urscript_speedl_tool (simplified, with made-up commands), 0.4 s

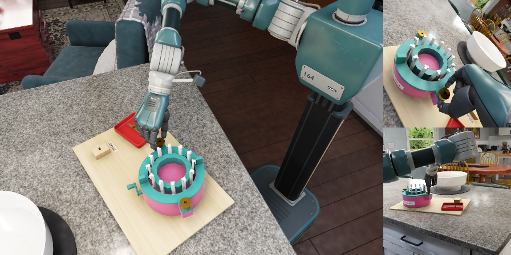R -93 613 494, 2 100 -6, -40 -5 -91, 19, tips 15 23 124, 15 71 125, 7 43 74, -10 40 66, -21 39 59. Base. Camera 721, 0 75 66, 100 1 0

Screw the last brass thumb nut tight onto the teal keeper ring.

speedl(in_tool([0.000, -0.001, -0.002, 0.00, 0.00, 0.13]), a=5)
rq_move(223)
set_thumb([0.000, 0.010, 0.000])
set_index([0.000, -0.008, 0.000])
set_middle([0.000, 0.000, 0.000])
set_ring([0.000, 0.000, 0.000])
set_little([0.000, 0.000, 0.000])
set_base([0.000, 0.000, 0.000])
